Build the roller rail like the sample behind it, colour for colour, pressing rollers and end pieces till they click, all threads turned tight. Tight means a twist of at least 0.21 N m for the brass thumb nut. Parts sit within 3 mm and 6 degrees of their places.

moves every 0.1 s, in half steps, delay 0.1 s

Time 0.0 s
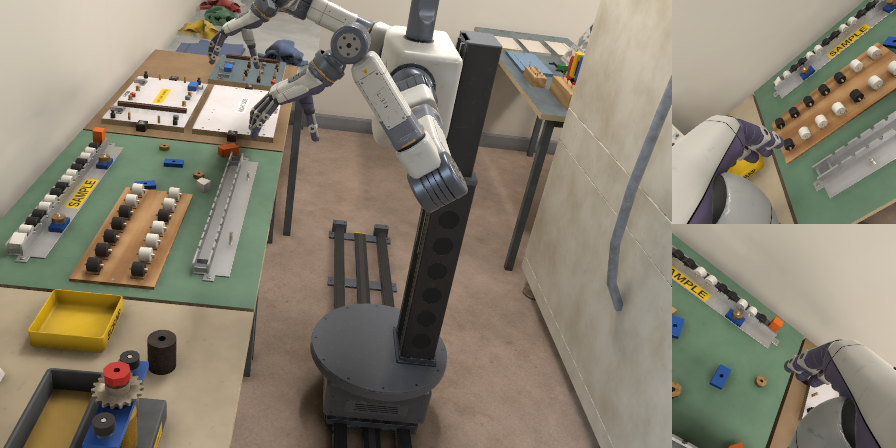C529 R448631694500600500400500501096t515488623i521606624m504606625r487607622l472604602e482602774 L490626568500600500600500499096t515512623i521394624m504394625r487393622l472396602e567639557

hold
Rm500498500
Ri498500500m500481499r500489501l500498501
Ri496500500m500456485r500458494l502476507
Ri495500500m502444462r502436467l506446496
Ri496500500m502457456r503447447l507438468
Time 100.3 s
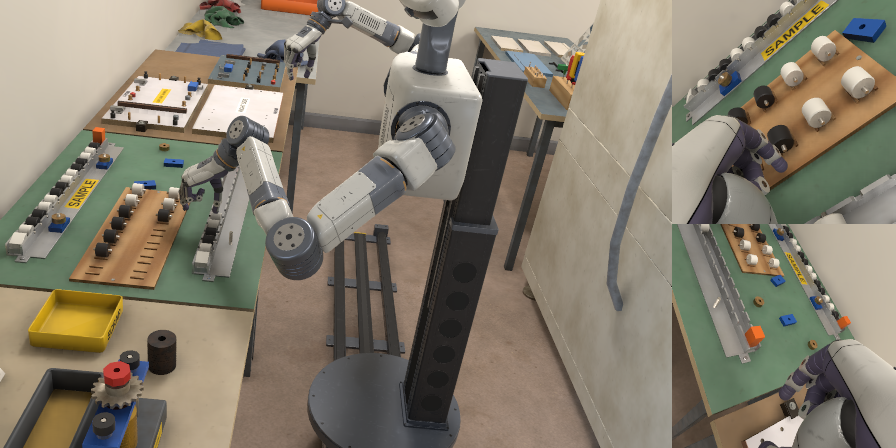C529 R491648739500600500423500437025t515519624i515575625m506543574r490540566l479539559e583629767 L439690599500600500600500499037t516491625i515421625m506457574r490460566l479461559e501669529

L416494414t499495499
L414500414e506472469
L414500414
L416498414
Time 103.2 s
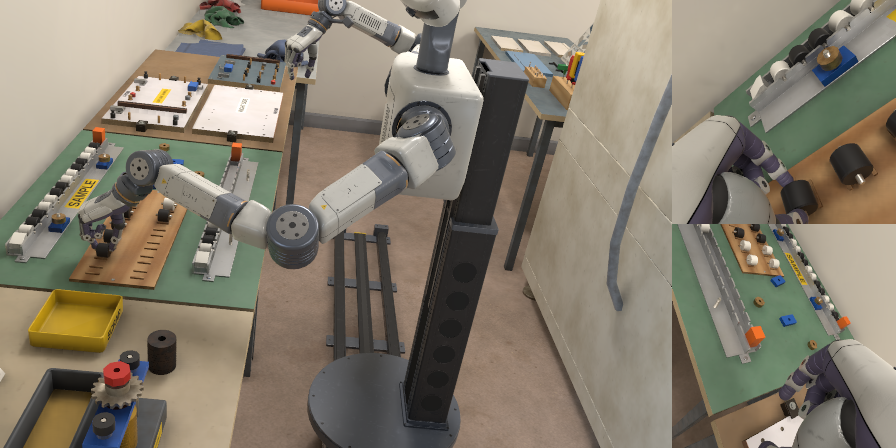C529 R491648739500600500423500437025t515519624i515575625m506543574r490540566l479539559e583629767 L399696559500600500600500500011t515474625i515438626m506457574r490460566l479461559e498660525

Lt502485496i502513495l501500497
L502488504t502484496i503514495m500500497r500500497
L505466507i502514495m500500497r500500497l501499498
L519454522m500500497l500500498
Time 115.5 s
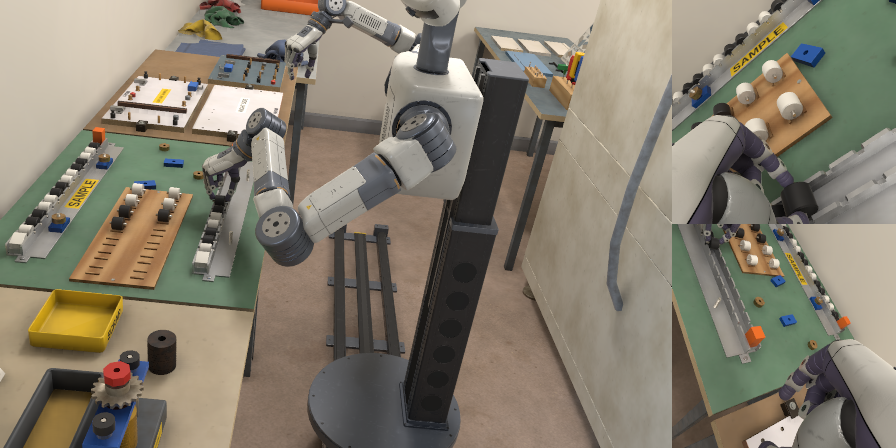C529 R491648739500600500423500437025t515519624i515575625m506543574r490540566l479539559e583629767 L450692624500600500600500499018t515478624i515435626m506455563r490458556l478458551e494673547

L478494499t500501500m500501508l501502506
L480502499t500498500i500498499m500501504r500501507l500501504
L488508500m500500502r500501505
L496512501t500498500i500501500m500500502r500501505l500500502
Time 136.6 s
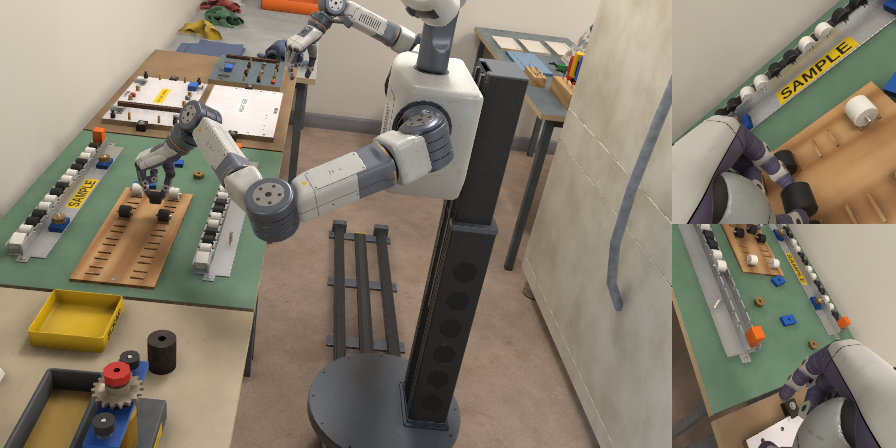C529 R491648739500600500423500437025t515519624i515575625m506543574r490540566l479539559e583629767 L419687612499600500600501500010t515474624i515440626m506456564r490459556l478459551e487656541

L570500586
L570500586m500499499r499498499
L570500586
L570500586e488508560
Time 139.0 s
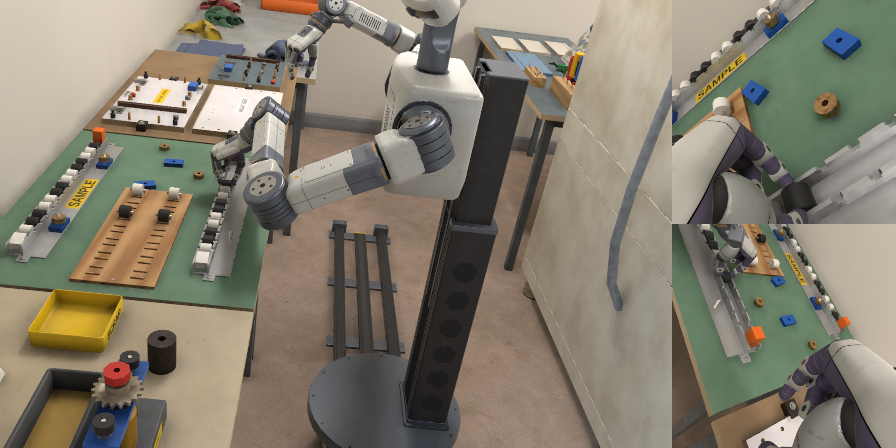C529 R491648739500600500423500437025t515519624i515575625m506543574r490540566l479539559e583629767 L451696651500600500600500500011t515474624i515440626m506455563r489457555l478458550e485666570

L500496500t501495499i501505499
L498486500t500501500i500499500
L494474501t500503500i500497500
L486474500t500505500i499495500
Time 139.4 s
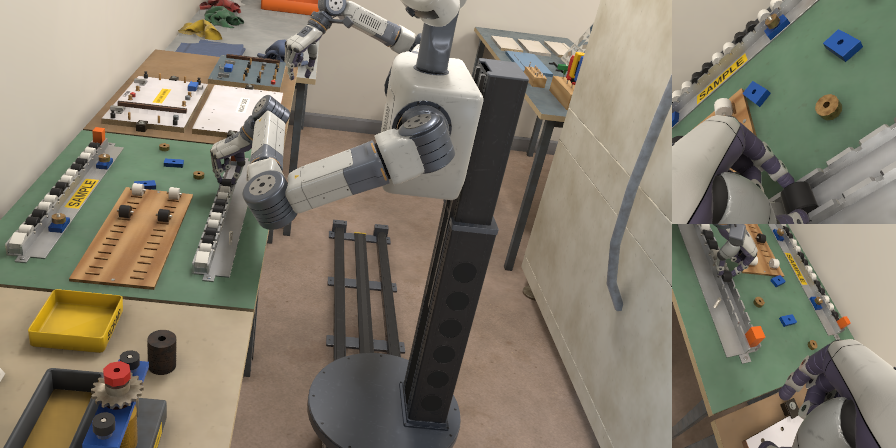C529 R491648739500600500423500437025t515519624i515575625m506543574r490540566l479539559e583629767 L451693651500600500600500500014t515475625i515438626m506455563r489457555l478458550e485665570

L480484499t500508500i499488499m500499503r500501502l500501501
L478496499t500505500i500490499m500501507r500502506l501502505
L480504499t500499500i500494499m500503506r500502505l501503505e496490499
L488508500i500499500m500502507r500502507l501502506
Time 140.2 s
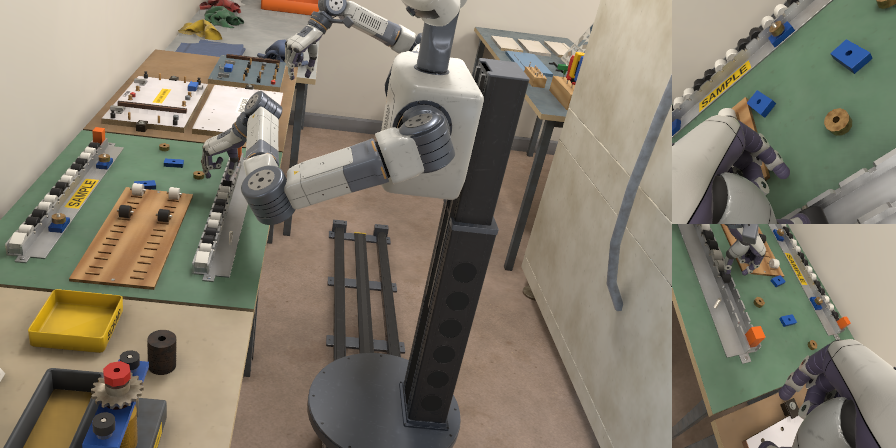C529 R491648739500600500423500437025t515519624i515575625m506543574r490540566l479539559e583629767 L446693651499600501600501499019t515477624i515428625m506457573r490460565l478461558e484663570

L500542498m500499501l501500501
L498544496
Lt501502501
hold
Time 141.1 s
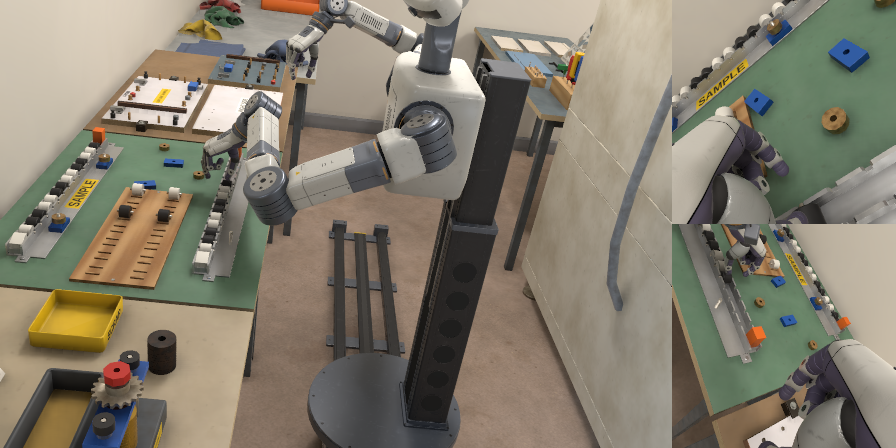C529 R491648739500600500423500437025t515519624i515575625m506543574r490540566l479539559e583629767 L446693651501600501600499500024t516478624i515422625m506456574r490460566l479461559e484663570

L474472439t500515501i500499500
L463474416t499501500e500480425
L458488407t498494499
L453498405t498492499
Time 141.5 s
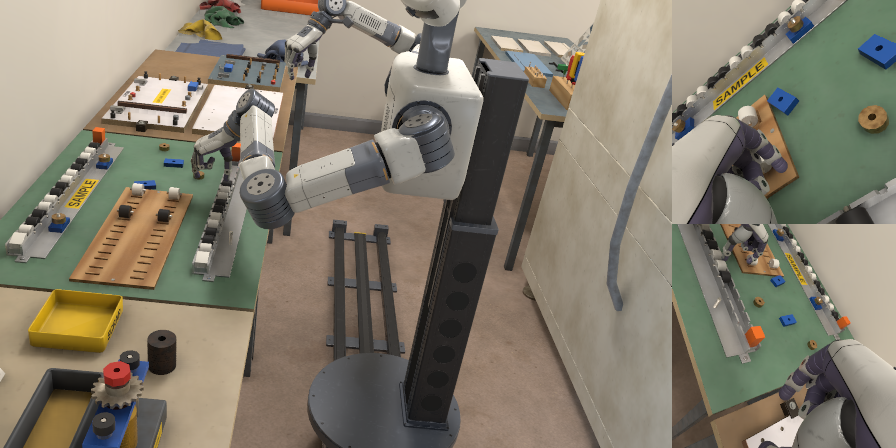C529 R491648739500600500423500437025t515519624i515575625m506543574r490540566l479539559e583629767 L440689638500600500600500500039t516493625i515421625m506456574r490460566l479461559e484660557

L452502407
L454502407
L455500405
L456500407e520484435
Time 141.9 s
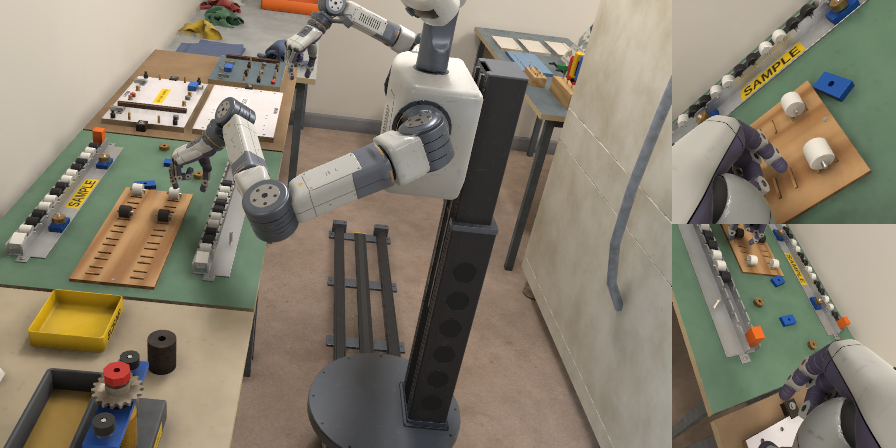C529 R491648739500600500423500437025t515519624i515575625m506543574r490540566l479539559e583629767 L430689619500600500600500499033t515486624i515421625m506456574r490460566l479461559e488659542

L456502413
L468510440
L483520466
L494518487
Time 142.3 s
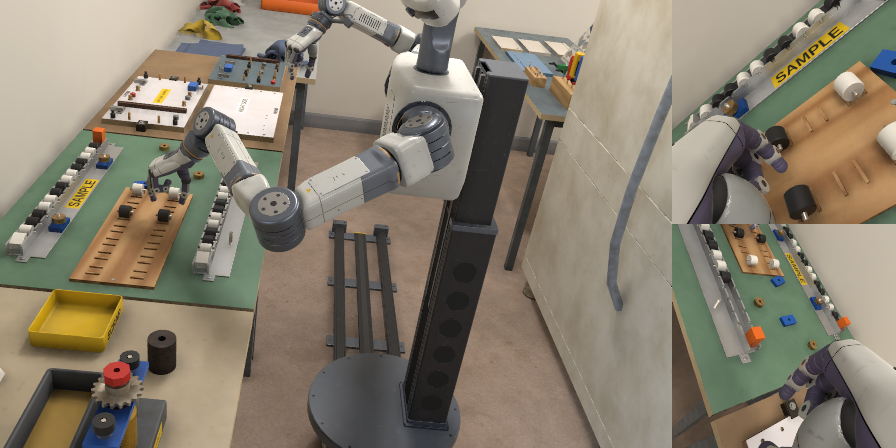C529 R491648739500600500423500437025t515519624i515575625m506543574r490540566l479539559e583629767 L423691604500600500600500499033t515486624i515421625m506456574r490460566l479461559e491658534

hold
hold
L500500500
L500502500t500496500i500505500
L500512500
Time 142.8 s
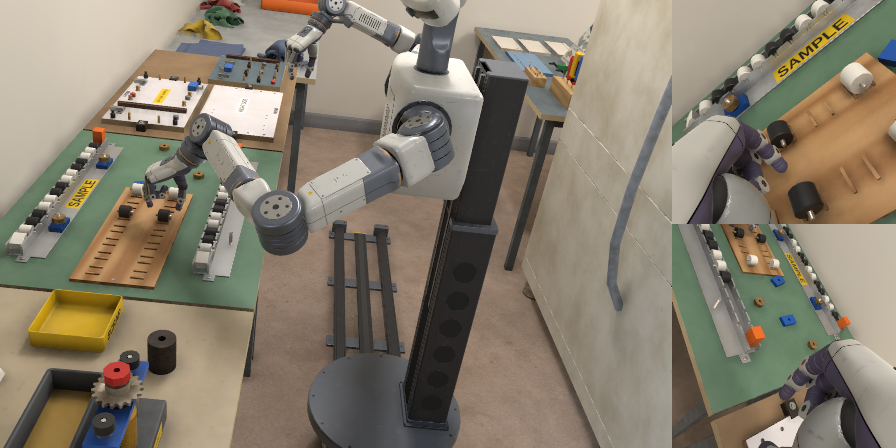C529 R491648739500600500423500437025t515519624i515575625m506543574r490540566l479539559e583629767 L422692603500600500600500500032t515486624i515422625m506456574r490460566l479461559e492658533

L500524500i500505500
L500522500t500496500i500505500
L500512500t500496500i500505500
L500504500t500496500i500505500
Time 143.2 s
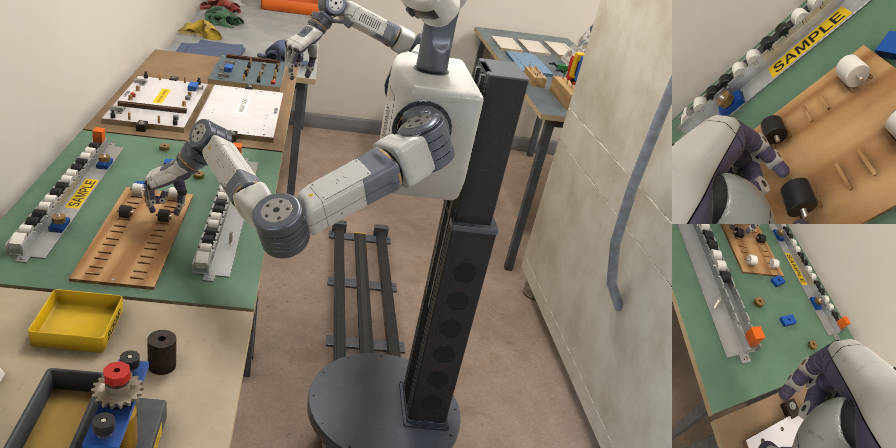C529 R491648739500600500423500437025t515519624i515575625m506543574r490540566l479539559e583629767 L422696603500600500600500500023t515481624i515428625m506456574r490460566l479461559e493660533

Lt500496500i500505500
Lt500496500i500505500
Lt500496500i500505500
Lt500496500i500505500
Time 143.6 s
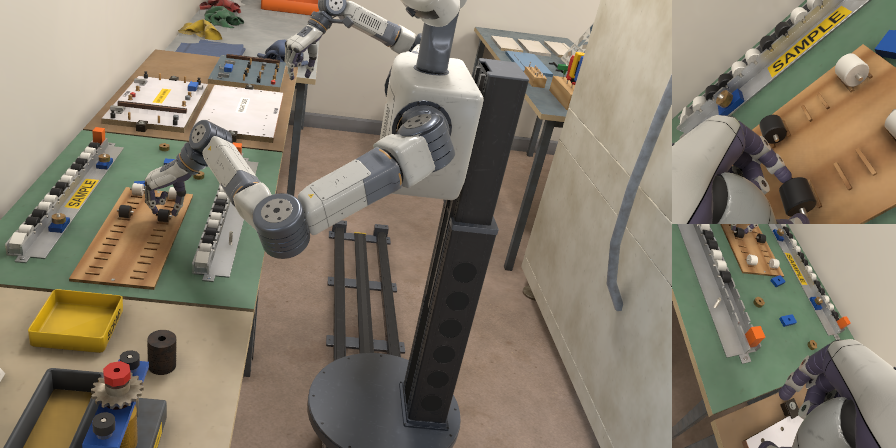C529 R491648739500600500423500437025t515519624i515575625m506543574r490540566l479539559e583629767 L422696603500600500600500500016t515476624i515434626m507456574r490460566l479461559e493660533

Lt500496500i500505500
Lt500496500i500505500
Lt500495500
Li501505498r500500499
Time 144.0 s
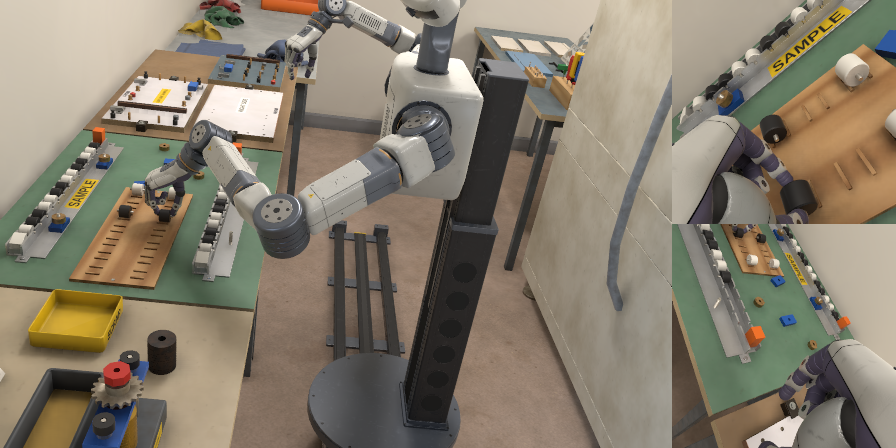C529 R491648739500600500423500437025t515519624i515575625m506543574r490540566l479539559e583629767 L422696603500600500600500500012t515474625i515437626m507456574r490460566l479461559e493660533

Lt501491498i502510497m500500497r500500497l500500498
Lt501486496i502515495
L500500500i502514495m500500497r500500497l501500497
Lt501485496i502516495m500500497r500500497
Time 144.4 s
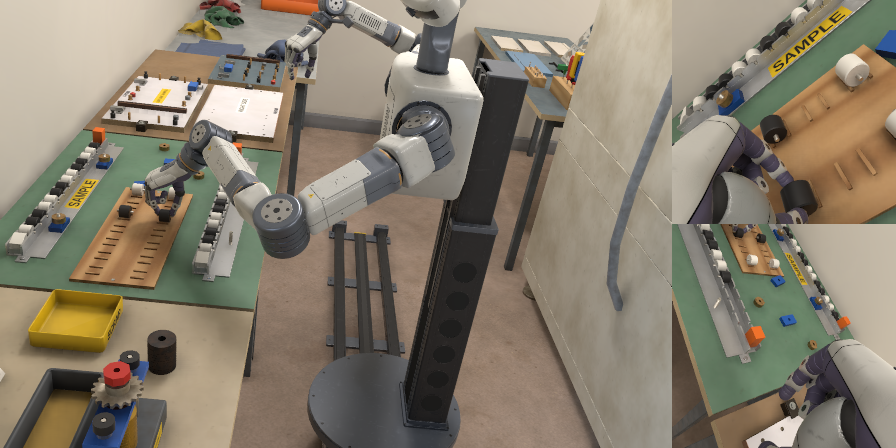C529 R491648739500600500423500437025t515519624i515575625m506543574r490540566l479539559e583629767 L422696603500600500600500500010t515472624i515438625m507456571r490460564l479461557e493660533

L500494502m500500497l501499498
L503472506m500500497r500500497l500500498
L508452517
L525454549m500500497r500499497l500500498
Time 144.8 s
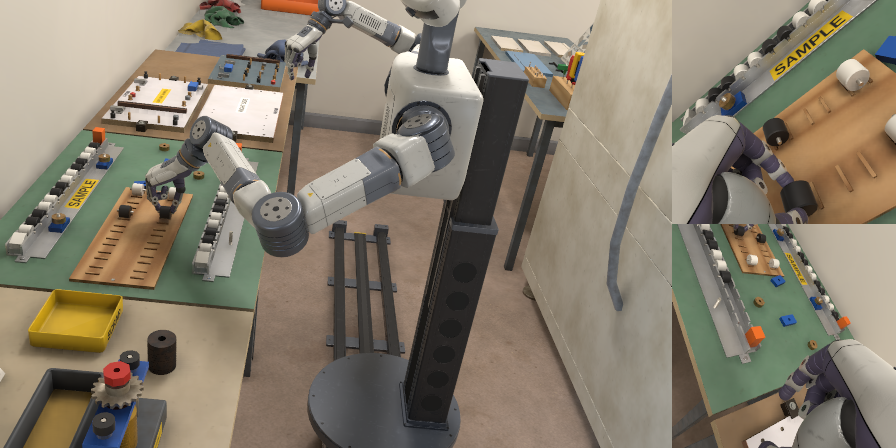C529 R491648739500600500423500437025t515519624i515575625m506543574r490540566l479539559e583629767 L423691604500600500600500500010t515473625i515439626m507456568r490460560l479460555e491658534

L541470583e472492550
L552488602e470500566
L554496606m500500497r500499498l500499498e473506572
L554500606
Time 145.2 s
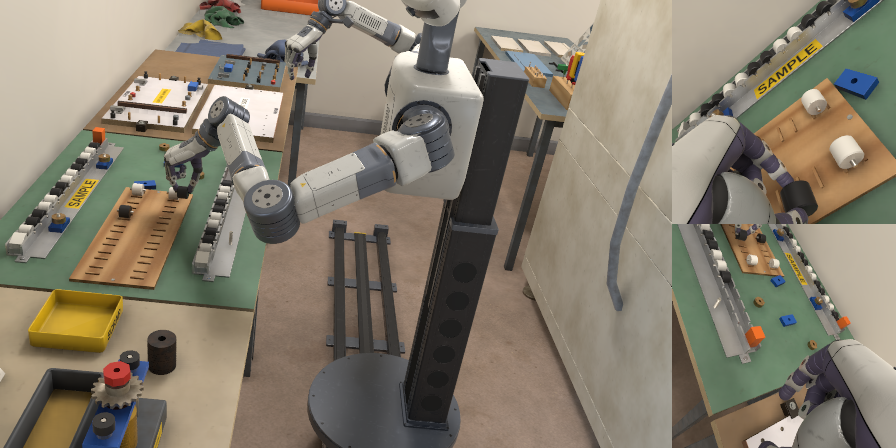C529 R491648739500600500423500437025t515519624i515575625m506543574r490540566l479539559e583629767 L433687623500600500600500500010t515473625i515439626m507456566r490459558l479460553e486658546

L552498604
L554500604m500499498r500499499l500499499
L554502606
L554500604e492500592
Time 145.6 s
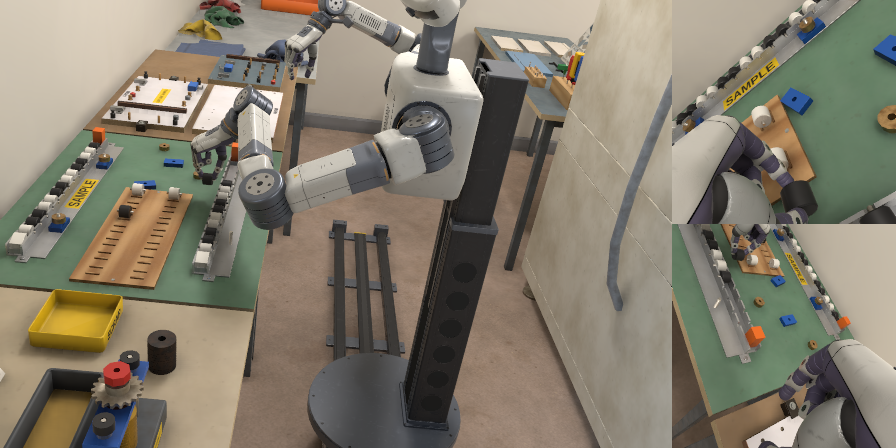C529 R491648739500600500423500437025t515519624i515575625m506543574r490540566l479539559e583629767 L444687644500600500600500500010t515473625i515439626m507455563r490458557l478458551e483660564

L549502599r500499499e495496587
L536514572500502500500
L521526540
L510520515
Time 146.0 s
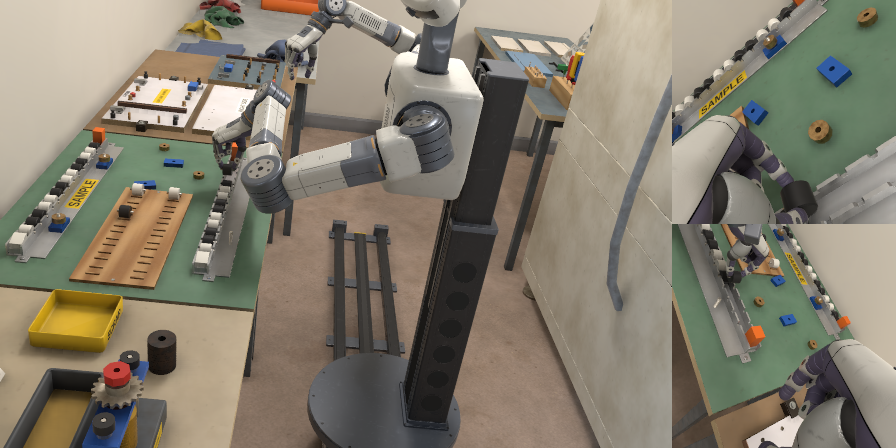C529 R491648739500600500423500437025t515519624i515575625m506543574r490540566l479539559e583629767 L452690659500600499600500499011t515473625i515439626m507455562r490457556l478458551e483661578

L502506504
hold
hold
L498506498
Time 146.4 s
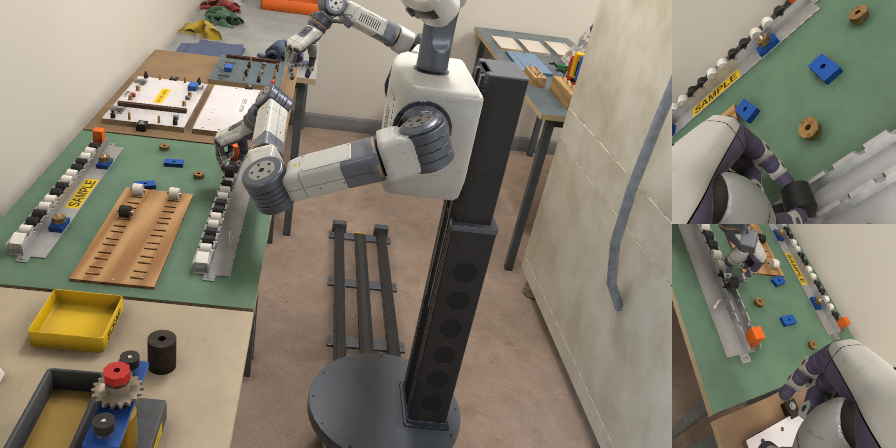C529 R491648739500600500423500437025t515519624i515575625m506543574r490540566l479539559e583629767 L452690660500600500600500499011t515473625i515439626m507455562r490457556l478458551e483661578

L496514499
L498522498
L500522500
L500520500
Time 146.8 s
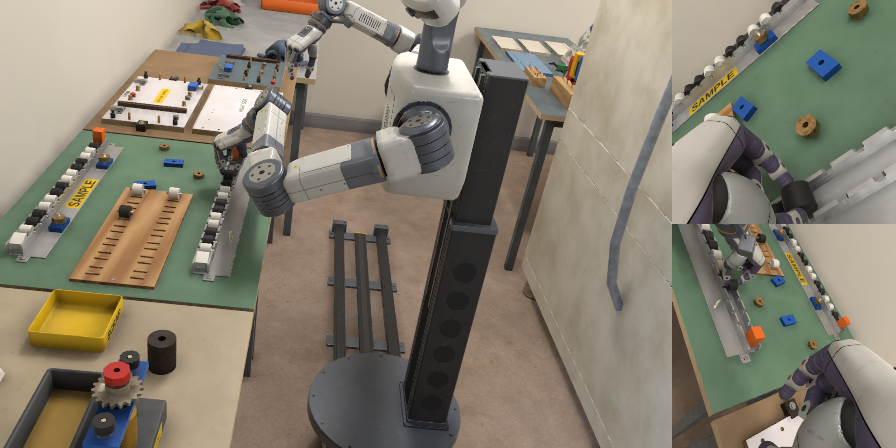C529 R491648739500600500423500437025t515519624i515575625m506543574r490540566l479539559e583629767 L451694660500600500600500499011t515473625i515439626m507455562r490457556l478458551e484663578

L500516500
hold
hold
hold
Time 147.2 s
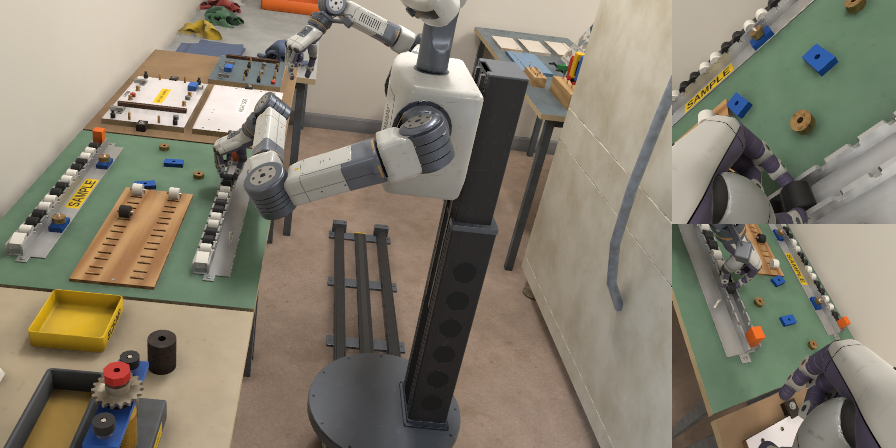C529 R491648739500600500423500437025t515519624i515575625m506543574r490540566l479539559e583629767 L451696660500600500600500499011t515473624i515439626m507455562r490457556l478458551e485664578

Lt501492498i501508498
L500496500t500500499i500501500
L498486500t500502500i500498500
L494476501t500504500i500496500
L486476500t500507500i500490499m500500502r500501502l500501501
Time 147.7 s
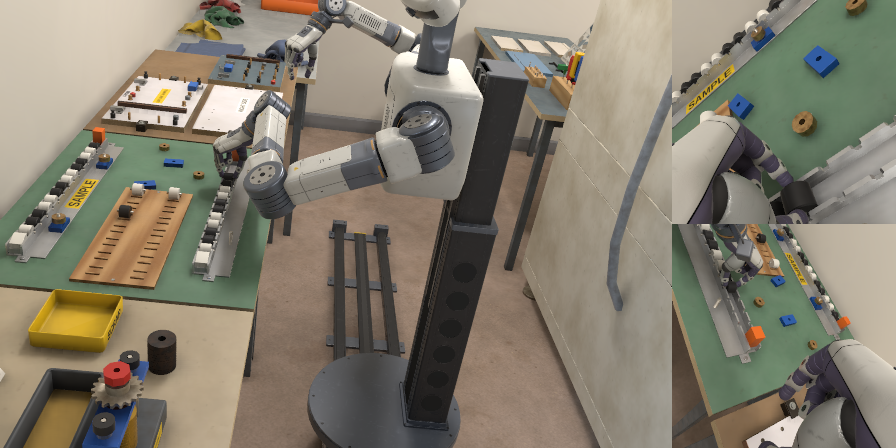C529 R491648739500600500423500437025t515519624i515575625m506543574r490540566l479539559e583629767 L451693660500600500600500499014t515475624i515437626m507455562r490457556l478458551e484663578

L480484499m500503504r500503503l501503503
L476494499500498500500t500502500i500494500m499500507r500502506l500501504
L478502499t500498500m499500506r500501504l500501503
L488508500m500500506r500500503l500499504
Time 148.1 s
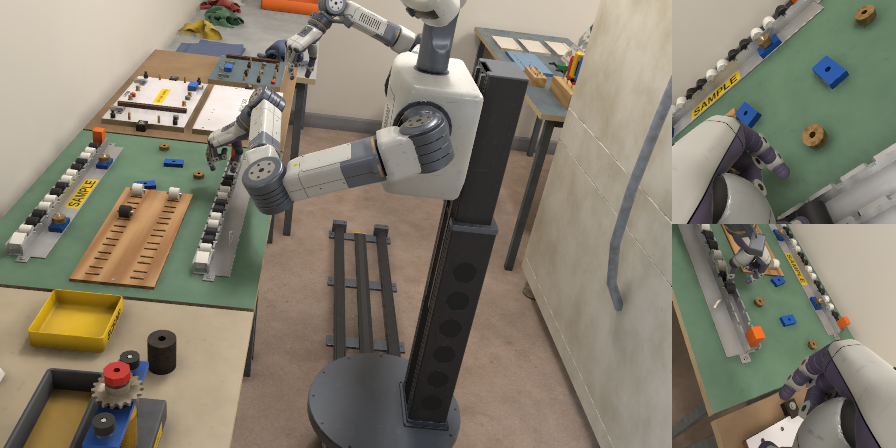C529 R491648739500600500423500437025t515519624i515575625m506543574r490540566l479539559e583629767 L447692660500600500600500499022t515479624i515428626m506456569r490460561l478460555e483661579

L496514501i500501500m500500502r500500502l501501504
L502520500m500500502r500500502l501501504
L502526500m500500502r500500502
L500534498m500501503r500500502e503508496
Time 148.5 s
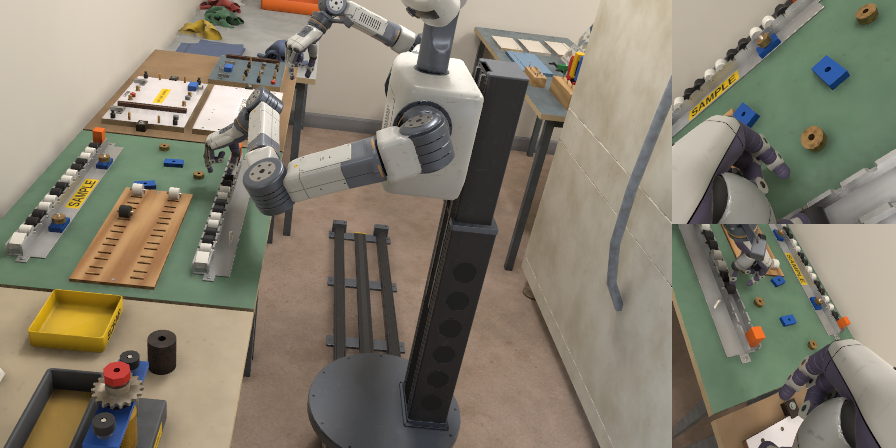C529 R491648739500600500423500437025t515519624i515575625m506543574r490540566l479539559e583629767 L446693660499600501600501499019t515477624i515428626m506456572r490460564l479461559e484662579

L498542498m500500502r500500502
L498542496t501502501r500500502
Lm500500501
Lt502504502
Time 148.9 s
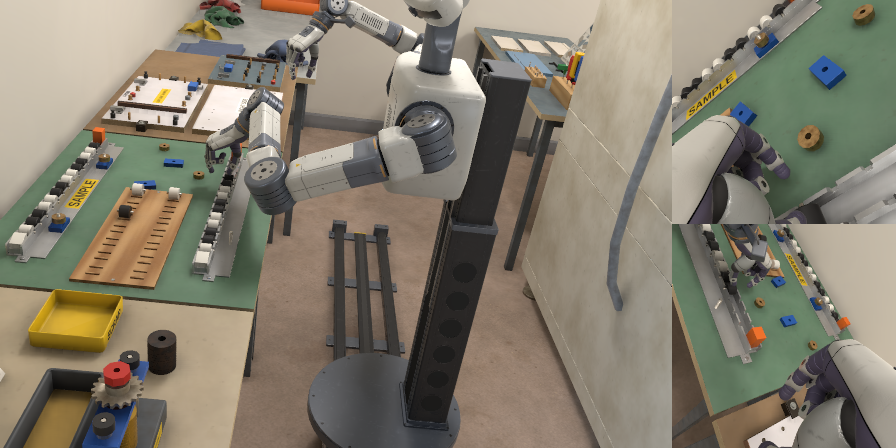C529 R492648739500600500423500437025t515519624i515575625m506543574r490540566l479539559e583629767 L447694661500600501600500499017t514475623i515428626m506456574r490460566l479461559e484662579

hold
L495538495t503513503i500494500
L495516493t503516503i500492500
L490494487t503518503
L471482465t502519502
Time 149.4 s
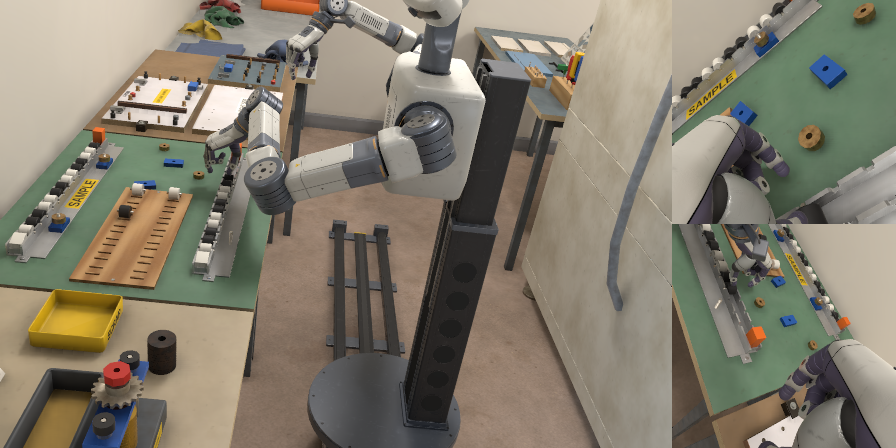C529 R491648739500600500423500437025t515519624i515575625m506543574r490540566l479539559e583629767 L446693660501600500600499500023t517478624i515422626m506457574r490460566l479461559e483661578

L452474440t500514500
L437478419t499498499
L430490414t498493499e497482432
L426500415t498492499
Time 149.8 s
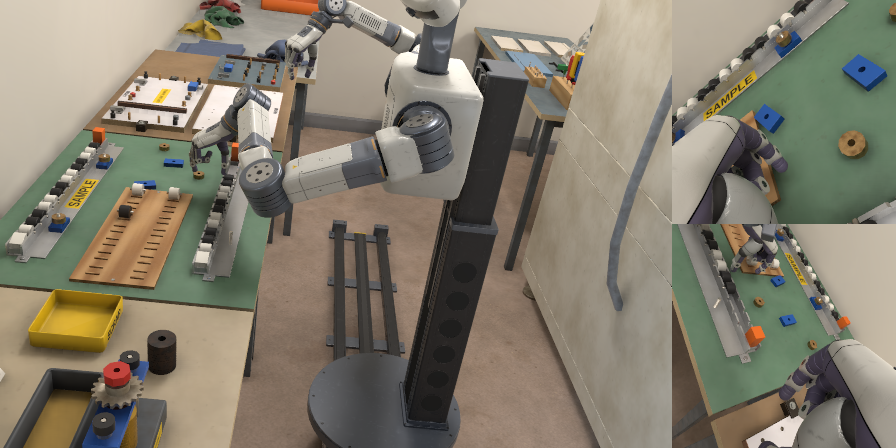C529 R491648739500600500423500437025t515519624i515575625m506543574r490540566l479539559e583629767 L436689647500600500600500500038t517492625i515421626m506457574r490460566l479461559e482659566

L431502420
L450512440
L469518464t500499500
L486516486
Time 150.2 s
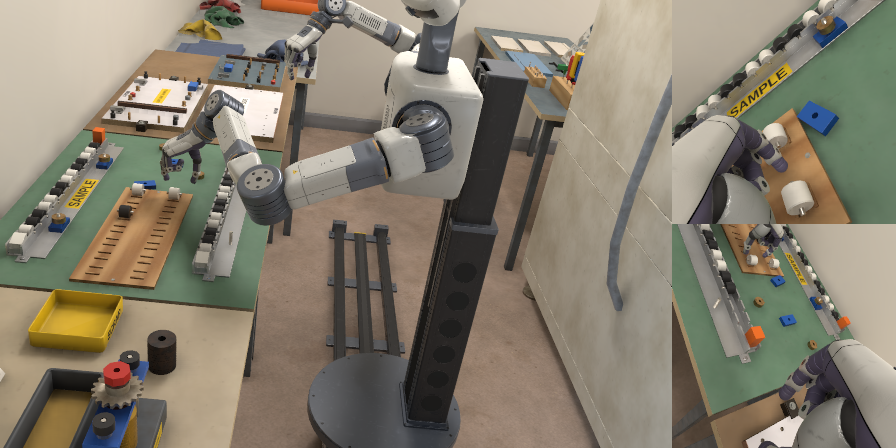C529 R491648739500600500423500437025t515519624i515575625m506543574r490540566l479539559e583629767 L423691633500600500600500499032t515486625i515421626m506457574r490460566l479461559e483658558

hold
hold
hold
L502514500t500495500i500505500
